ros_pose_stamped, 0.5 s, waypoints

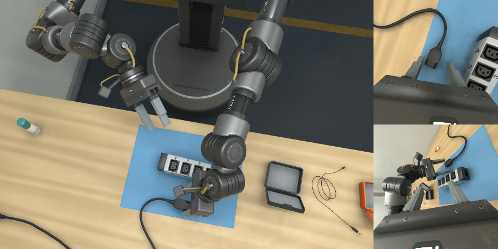R 618 -16 171, 69 59 -41, 6 -62 -78, 62. L 790 95 27, 23 -38 -89, -97 -12 -20, 60. Camera 850 109 955, -30 -6 -95, -18 98 0
right_pose: {position: {x: 0.6178, y: -0.0160, z: 0.1714}, orientation: {x: -0.830, y: 0.136, z: -0.351, w: 0.412}}
right_gripper: {position: 0.0621}
left_pose: {position: {x: 0.7901, y: 0.0955, z: 0.0270}, orientation: {x: 0.717, y: -0.658, z: 0.220, w: 0.065}}
left_gripper: {position: 0.0600}

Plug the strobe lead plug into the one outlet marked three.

right_pose: {position: {x: 0.6180, y: -0.0160, z: 0.1711}, orientation: {x: -0.830, y: 0.136, z: -0.351, w: 0.412}}
left_pose: {position: {x: 0.7917, y: 0.0951, z: 0.0229}, orientation: {x: 0.717, y: -0.658, z: 0.222, w: 0.064}}
left_gripper: {position: 0.0200}
